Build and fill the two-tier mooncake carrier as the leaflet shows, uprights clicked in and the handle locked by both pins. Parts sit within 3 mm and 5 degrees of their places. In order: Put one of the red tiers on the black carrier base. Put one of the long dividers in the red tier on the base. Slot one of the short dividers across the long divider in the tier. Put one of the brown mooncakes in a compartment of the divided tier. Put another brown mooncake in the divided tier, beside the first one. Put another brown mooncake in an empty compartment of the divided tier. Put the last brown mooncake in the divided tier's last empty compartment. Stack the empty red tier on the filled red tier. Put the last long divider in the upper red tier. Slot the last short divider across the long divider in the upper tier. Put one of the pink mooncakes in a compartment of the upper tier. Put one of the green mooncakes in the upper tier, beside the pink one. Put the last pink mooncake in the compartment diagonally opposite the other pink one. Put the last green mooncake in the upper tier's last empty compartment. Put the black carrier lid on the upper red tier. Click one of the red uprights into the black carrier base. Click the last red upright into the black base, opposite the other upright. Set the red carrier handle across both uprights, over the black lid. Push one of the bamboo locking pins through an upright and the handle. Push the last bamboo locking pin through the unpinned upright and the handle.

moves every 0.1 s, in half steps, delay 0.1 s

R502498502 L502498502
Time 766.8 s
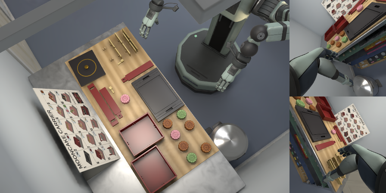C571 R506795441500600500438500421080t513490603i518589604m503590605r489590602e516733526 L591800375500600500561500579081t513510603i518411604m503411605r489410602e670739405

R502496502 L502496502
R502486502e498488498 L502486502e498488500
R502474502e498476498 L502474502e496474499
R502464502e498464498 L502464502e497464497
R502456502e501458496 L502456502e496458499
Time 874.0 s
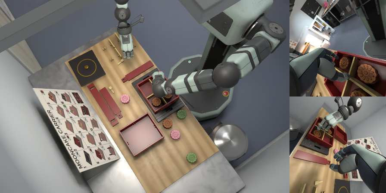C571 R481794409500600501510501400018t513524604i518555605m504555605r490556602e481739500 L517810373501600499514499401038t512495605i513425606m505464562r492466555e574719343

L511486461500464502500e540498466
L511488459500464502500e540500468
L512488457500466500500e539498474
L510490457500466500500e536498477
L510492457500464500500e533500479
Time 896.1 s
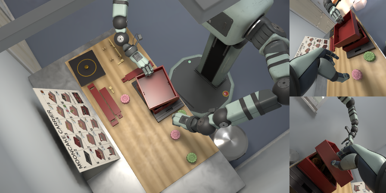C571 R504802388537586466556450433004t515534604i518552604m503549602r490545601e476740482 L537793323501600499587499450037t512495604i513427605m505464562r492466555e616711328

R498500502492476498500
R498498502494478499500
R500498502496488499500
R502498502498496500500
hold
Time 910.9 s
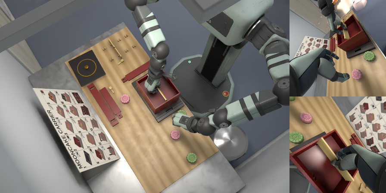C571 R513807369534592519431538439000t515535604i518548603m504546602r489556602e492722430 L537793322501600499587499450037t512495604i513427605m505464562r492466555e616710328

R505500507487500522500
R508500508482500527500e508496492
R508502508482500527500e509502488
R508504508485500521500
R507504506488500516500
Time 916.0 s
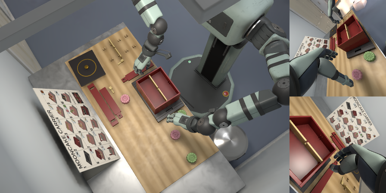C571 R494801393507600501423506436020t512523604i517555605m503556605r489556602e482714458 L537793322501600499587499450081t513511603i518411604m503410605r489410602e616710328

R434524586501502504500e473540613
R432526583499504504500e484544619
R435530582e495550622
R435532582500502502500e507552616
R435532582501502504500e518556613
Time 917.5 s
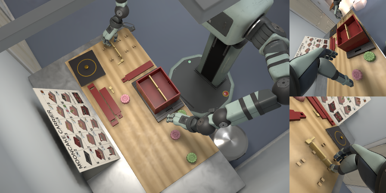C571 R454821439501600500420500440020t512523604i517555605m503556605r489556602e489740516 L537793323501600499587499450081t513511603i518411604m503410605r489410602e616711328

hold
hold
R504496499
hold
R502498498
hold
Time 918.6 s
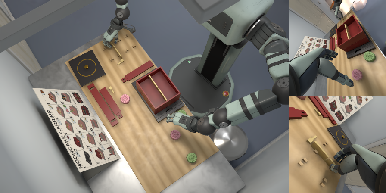C571 R455825439501600500420501440020t512523604i517555605m503556605r489556602e488740514 L537793323501600499587499450081t513511603i518411604m503410605r489410602e616711328

R502520500
R502512500
R503506503
hold
R502498500
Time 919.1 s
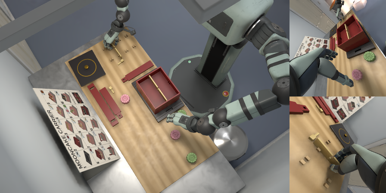C571 R455829439501600500420500440020t512523604i517555605m503556605r489556602e487741512 L537793323501600499587499450081t513511603i518411604m503410605r489410602e616711328

hold
Rt501505500i500496500m500495500
Rt501510500i501492498m500492497
Rt501510500i501492498m500492497
Rt501511498i500492497m501492496
Rt502510497i499492497m501493496
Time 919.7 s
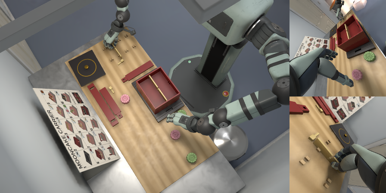C571 R455829439501600500420501440001t514533604i518547603m504546602r489556602e487741512 L537793323501600499587499450081t513511603i518411604m503410605r489410602e616711328

Rt502515495i499492497m501493496
Rt502516494i499492497m500493496
Rt501517493
Ri499492496
hold
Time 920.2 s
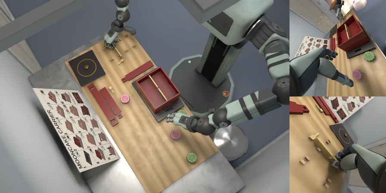C571 R455829439501600500420501440000t513533604i517546603m503546601r489556602e487741512 L537793323501600499587499450081t513511603i518411604m503410605r489410602e616711328

hold
R502482500 L504490511503502515500t500497501i500508501m500503500r500503500
R504462499500500498500 L507480522504504530500t500493501i500511501m500507500r500506500
R513444489499502485500 L510476527504504536500t500490501i500512501m500510500r500509500
R524434475498506473500 L510476529506506536500t500489500i500511500m500511500r500510500
R535438463497508467500 L506478528506506536500t500490500i500511500m500511500r500511500
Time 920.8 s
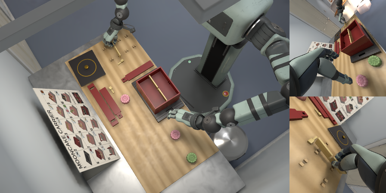C571 R456820437508600499419506441000t513534604i517546603m503545601r489556602e487738513 L537789328480598502583518448068t513502605i517424605m503419605r489418602e628715326

R541446454498506465500 L504480528506504536500t499490500i500511500m500511500r500511500
R546452451498506465500 L506480528506504536500t500489500i500511500m500511500r500511500
R548454449498508465500 L508478530504506538500t500488500i500511500m500511500r500511500
R553456448498508463500 L508480530504506538500t500489500i500505500m500511500r500511500
R551458446496506462500 L506480530506506536500t500490500i500505500m500505500r500505500
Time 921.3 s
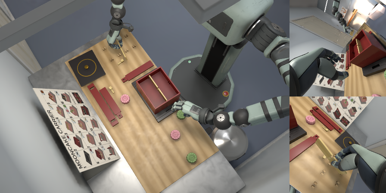C571 R469806424540592495422531446000t514534604i517546603m503545601r489556602e482728501 L537783336448585509569548445035t513486605i517441605m503436605r489436602e641725325

R551460446496506464500 L503480531506506536500t500497500m500505500r500505500
R551464448496508464500e489488459 L503482531504506536500t500497500m500504500r500504500
R551464448496508464500e489496457 L503482531506506536500i500502500m500501500
R553464448498506465500 L503482531506506536500t500494499i500504499m500502499
R553464446498506465500 L503484533506506536500t500498500i501500500m500501500
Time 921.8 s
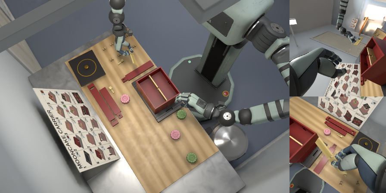C571 R484796409568573489433555450000t514534604i517547603m503545601r489556602e479724490 L537777344423562517545570445022t513479605i517445605m503443605r490443602e644734325

R553468446496508464500 L501484533504506538500t500497500i500501500m500502500
R553468446496508464500 L501484533504506538500t500501500i500498500m500501500
R553468446496506464500 L498484534506506536500
R553468446496506464500 L496486534506506536500
R555470447496508464500 L493488533506506536500
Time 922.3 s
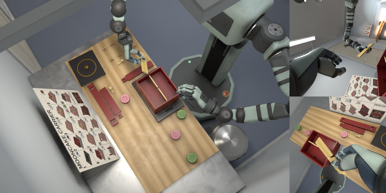C571 R499786394587546483452574452000t514534604i517547603m503545601r489556602e477725480 L536772353408532524515584447020t513477604i518445605m504445605r490444602e637743322

R555472445498508465500 L487492532506506538500
R555474445498508465500 L481496531504504536500
R555476447496508464500 L470500522504504528500
R555476449496508464500 L467500517504502519500e453548508
R549482454496506470500 L479500512e478528505
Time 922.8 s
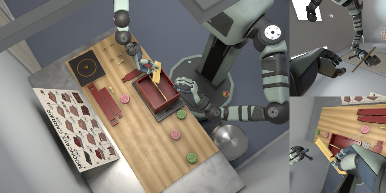C571 R514778378596514475476585453000t514534604i517547603m503545601r489556602e476731471 L530770360404502529487586451020t513477604i518445605m504445605r490444602e621757323

R541488462497504477500 L495498505500500502500e493512503
R527494479499502485500
hold
hold
hold
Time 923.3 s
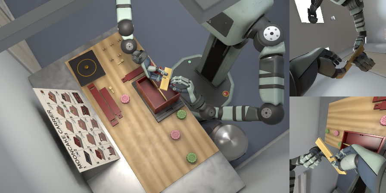C571 R522775371596499473488587453000t514534604i517547603m503545601r489556602e476735467 L528770360404500529485586451020t513477604i518445605m504445605r490444602e621758323

hold
hold
R499502504
hold
hold
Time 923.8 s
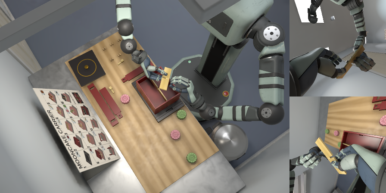C571 R521776371596499473487587453000t514534604i517547603m503545601r489556602e476736467 L528770360404500529485586451020t513477604i518445605m504445605r490444602e621758323

hold
L499504504507500506500
L497508503512500511500e488552516
L495512503514500511500e493562521
L495510503514500511500e491556521
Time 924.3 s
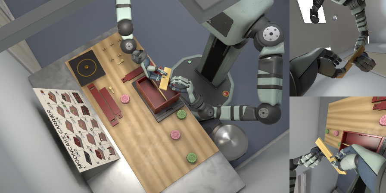C571 R521776371596499473487587453000t514534604i517547603m503545601r489556602e476735467 L527771361405493529480588456020t513477604i518445605m504445605r490444602e620766326

L488504506508498508500e488540516
L482498508e488520510
L477494509500500500500e486510507
L477496509e484510507
L482496506
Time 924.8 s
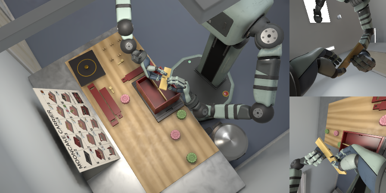C571 R521776371596499473487587453000t514534604i517547603m503545601r489556602e476735467 L522771362405488529477589461020t513477604i518445605m504445605r490444602e617772328

L488498506
L495496505
hold
hold
hold
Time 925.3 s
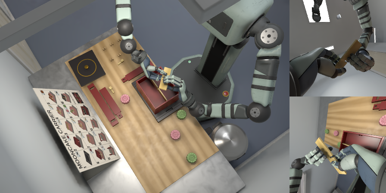C571 R521776371596499473487587453000t514534604i517547603m503545601r489556602e476735467 L520771363405488529477589461020t513477604i518445605m504445605r490444602e615773329

hold
Lt500494500i500504500m500504500
Lt501490500i500508498m500508497
Lt501489499i500508498m500508497
Lt502488497i500508497m500508496
Lt501490498i500508497m500507496
Lt502486496i500508497m500507496
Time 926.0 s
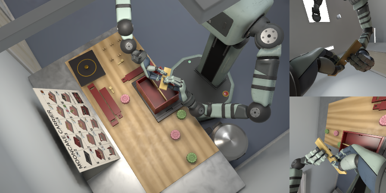C571 R521776371596499473487587453000t514534604i517546603m503545601r489556602e476735467 L520771363405488529477589461001t514467604i518453603m503453602r490444602e615773329

Lt501485495i500508497m501507496
Lt501482493
Lt501483493i499508496
hold
hold
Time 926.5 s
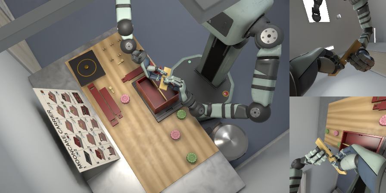C571 R521776371596499473487587453000t514533604i517546603m503545601r489556602e476735467 L520771363405488529477589461000t514466604i519454603m504454601r490444602e615773328

Rt501508497i500496498m500497498
Rt500501500i500499500m500499500
Rt500499500i500501500m500501500r500501500
hold
Rt500500499i500501500m500502500r500502500
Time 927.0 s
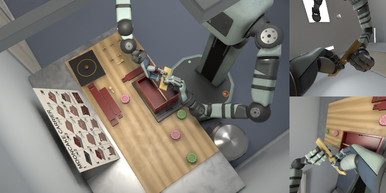C571 R521776371596499473487587453003t513531605i517548603m503546601r489557602e476735467 L520771363405488529477589461000t514466604i519454603m504454601r490444602e615773328

Rt500500499i500501500m500502500r500502500
Rt500495500i500506501m500505501r500505500
Rt500490500i500510501m500507502r500504500
Rt499492501i501509502m500507503r500501500
Ri501505501r500499500
R488498506i501501501m500503502r500497500 L506500499
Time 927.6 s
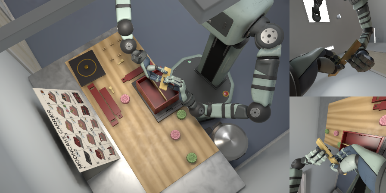C571 R521776371596499473487587453020t513523605i517558605m503554604r489561603e476735467 L520771363405488529477589461000t514466604i519454603m504454601r490444602e615773329

R464498513i500499500r500497500 L515500497
R455500517496496507500r500497500 L519502498498500491500
R463500518492488519500i500499500e500486502 L512504501493498478500
R475500521488482528500 L504506501488498471500
R479502522487480530500m500501500 L498508502487498468500
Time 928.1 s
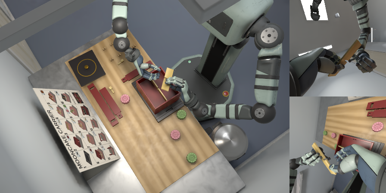C571 R511777376598510480481583447022t512522605i518557605m503556605r489557602e476732469 L522773362404502528489589456000t514466604i519454603m504454601r490444602e621765325

R478504524487478530500 L495510505487500466500
R480506524488478528500 L492510506489500465500
R480506524486480528500 L491510504487498464500
R480506524485480529500 L491508504487498466500
R482506527487480530500 L490508506487498466500
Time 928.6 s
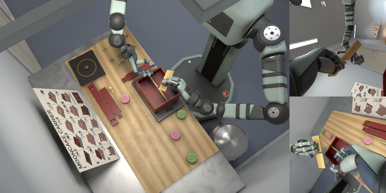C571 R505779382594535496472568432022t512522605i518557605m503557605r489557602e477725470 L520777363410535524518582446000t514466604i519454603m504454601r490444602e626751322

R482506525487478530500 L490508506487498466500
R482506525487478530500 L488508506487498466500
R482508525488480528500 L488510508489500467500
R482508527488480528500 L488510508489500467500e482466498
R482506527487480530500 L488508508487498466500
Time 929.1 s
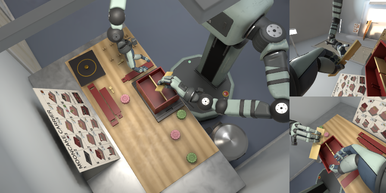C571 R500782388582556507471553420022t512522605i518557605m503557605r489557602e479719473 L517781364423562518541568439000t514466604i519454603m504454601r490444602e624740321

R484506525487480530500 L488508508487498466500
R484508525487478530500e503496515 L490510508487498466500
R482508527488478528500e502498519 L488510506489498467500
R482510527488480528500 L486510507489498467500
R484510525487480530500 L486510507487498466500
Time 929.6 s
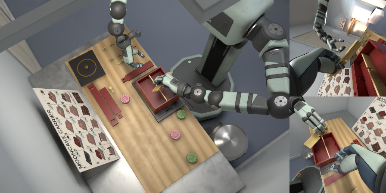C571 R494785395562578513475535410022t512522605i518557605m503557605r489557602e480716479 L515785364446584508560544433000t514466604i519454603m504454601r490444602e614728323

R484510525487480530500 L488512508487500466500
R484508527486480528500 L490512508489500467500
R486510528486478528500 L490512508489498467500
R486512526487478530500 L488514508487498466500
R486512526487480530500 L488514506487498466500
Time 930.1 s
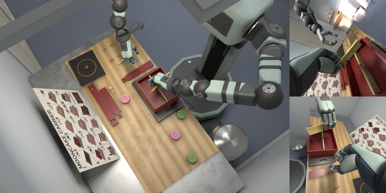C571 R488789402536593512487517402022t512522605i518557605m503557605r489557602e481716487 L512789365476597496571515431000t514466604i519454603m504454601r490444602e599716329

R486512526488480528500 L488514506487500466500
R486512528488480528500 L490516506487500466500
R486514526487480530500 L492516506487498468500
R487518524487480530500 L493516505489498469500
R492514517491484523500 L497518503490498469500
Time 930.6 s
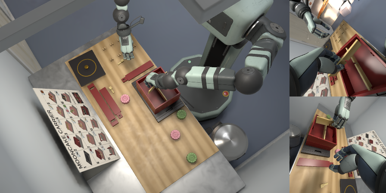C571 R482793409507600504504503400022t512522605i518557605m503557605r489557602e483720497 L510793366507598484572484433000t514466604i519454603m504454601r490444602e581711342

R498506508 L500522502492500474500
R504500501500498502500 L502520502493500484500
R504498499
L504500499498500500500
hold
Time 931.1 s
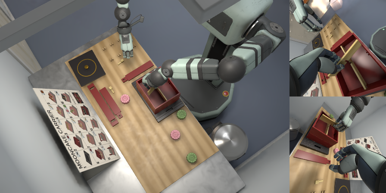C571 R481795410500600501509501400022t512522605i518557605m503557605r489557602e483721499 L509797366523595479569468435000t514466604i519454603m504454601r490444602e574711348

L502498500500500500500
hold
hold
hold
R504498499
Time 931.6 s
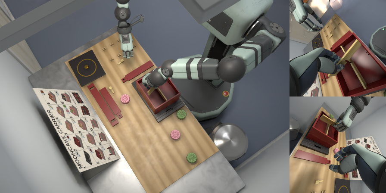C571 R481795410500600501509501400022t512522605i518557605m503557605r489557602e483721499 L509797366524595478569468435000t514466604i519454603m504454601r490444602e573711348

R507496497 L507500497
hold
hold
hold
L502504500492500488500
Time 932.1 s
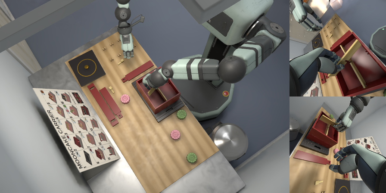C571 R481794410500600501509501400022t512522605i518557605m503557605r489557602e483721499 L510797366524595478569468435000t514466604i519454603m504454601r490444602e574711348

L500510500484502478500
L500510502487502483500
L502510502
L504510499500502500500
L505510497500506500500
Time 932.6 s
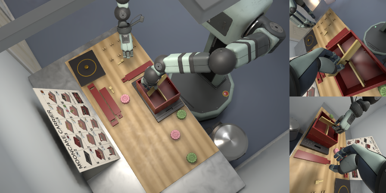C571 R481794410501600501509501400022t512522605i518557605m503557605r489557602e483721499 L509800366534590471564456437000t514466604i519454603m504454601r490444602e567712355

L504506501500512500500
L501502506500518500500
L501500506500520500500
L501500504500520502500
L501502504500524502500
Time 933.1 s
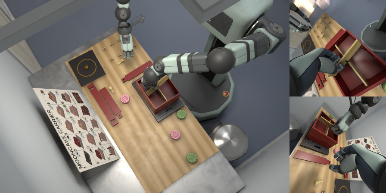C571 R481794410501600501509501400022t512522605i518557605m503557605r489557602e483721499 L509801366529590466553456428000t514466604i519454603m504454601r490444602e566712357

L503502505500528500500
L503504503500518500500e493510505
L504504501
L504504499
L504504499
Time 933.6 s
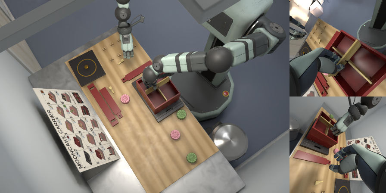C571 R481794410500600501509501400022t512522605i518557605m503557605r489557602e483721499 L508803367524590463543456421000t514466604i519454603m504454601r490444602e565713358

hold
L504500499
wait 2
L504502499502500500500
L505506497
L505506497
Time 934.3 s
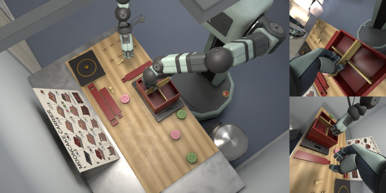C571 R481794410500600501509501400022t512522605i518557605m503557605r489557602e483721499 L509804366524590463543456421000t514466604i519454603m504454601r490444602e565714357

L504504499
L502502502
L501502506502500500500
L502500502511500507500
L505500495521500515500
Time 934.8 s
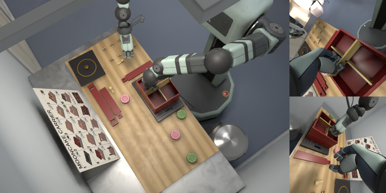C571 R481794410500600501509501400022t512522605i518557605m503557605r489557602e483721499 L508805367524590465543458421000t514467604i519454603m504455601r490444602e565715356

L508500492527500518500
L510502492527500516500
L508502492523500515500
L505504495518500512500
L504506499
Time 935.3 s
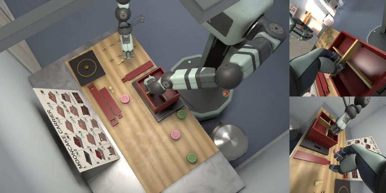C571 R481794410500600501509501400022t512522605i518557605m503557605r489557602e483721499 L509806365509599486548483414000t514466604i519454603m504455601r490444602e575720343

L504508501
hold
hold
hold
L504502501
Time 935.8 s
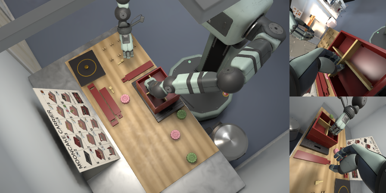C571 R481794410500600501509501400022t512522605i518557605m503557605r489557602e483721499 L509807366508599488548486413000t514467604i519454603m504455601r490444602e575721342

L504508501498500500500
L502512500
L502512500498500500500
L502510500
L504508501
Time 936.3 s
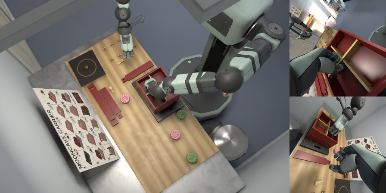C571 R481794410500600501509501400022t512522605i518557605m503557605r489557602e483721499 L509811366509599487548484413000t514467604i519454603m504455601r490444602e574722343

hold
L504502499
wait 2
Lt500491497i499504498m500503498
Lt500499500i500501500m500501500
Lt500501500i500499500m500499500r500499500
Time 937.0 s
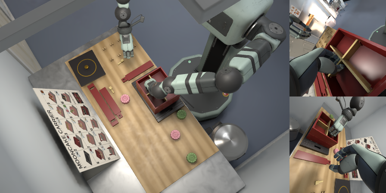C571 R481794410500600501509501400022t512522605i518557605m503557605r489557602e483721499 L509811366509599487547484413001t514467605i519454603m505454601r490444602e573723343

hold
Lt500500499i500499500m500498500r500498500
Lt500501499i500499500r500498500
Lt500502499i501497500m500497500r500498500
Lt500502500m500498500r500499500
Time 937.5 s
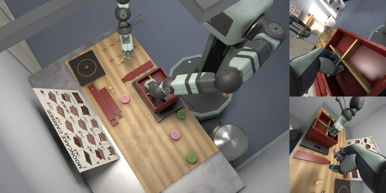C571 R481794410500600501509501400022t512522605i518557605m503557605r489557602e483721499 L509811365509599487548484413005t514469604i519451603m505452601r489441602e573723343

Lt500503500i500497500m500498501r500501500
Lt499505501i499497502m499497503r500502500
Li499497502m499497503r500503500
Li499498502m499498503r500503500
Lt499501500m500498502r500503500
